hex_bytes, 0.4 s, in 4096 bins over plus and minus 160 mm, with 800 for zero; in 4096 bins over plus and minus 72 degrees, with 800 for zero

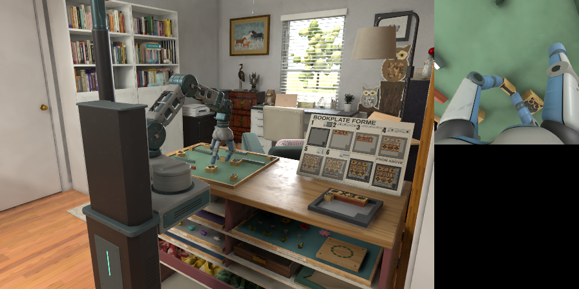R 24 462 1475, -2 100 -3, 90 0 -44, 30, tips 0 -25 157, 110 0 149, 0 24 158, -109 0 150. Base. Camera 500, 0 26 97, 100 1 0

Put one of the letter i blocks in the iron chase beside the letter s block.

74897557A7FA80278BE828007F280A7C380081E80080080081F800809800800800
